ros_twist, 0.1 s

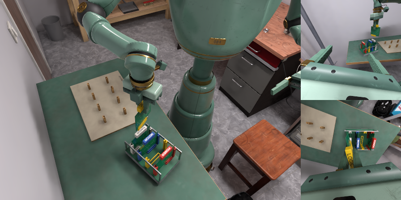R 403 -238 272, -1 0 -100, 39 92 0, 13. L 341 229 322, 61 -78 -15, -76 -53 -37, 110. Base. Camera 820 -164 810, -64 -8 -76, -12 99 0

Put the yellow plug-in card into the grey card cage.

right_twist: {linear: {x: 0.164, y: 0.143, z: -0.053}, angular: {x: 0.00, y: 0.00, z: -0.60}}
right_gripper: {position: 0.000}
left_twist: {linear: {x: 0.000, y: 0.000, z: 0.000}, angular: {x: 0.00, y: 0.00, z: 0.00}}
left_gripper: {position: 0.110}
cmd_vel: {linear: {x: 0.000, y: 0.000}, angular: {z: 0.00}}
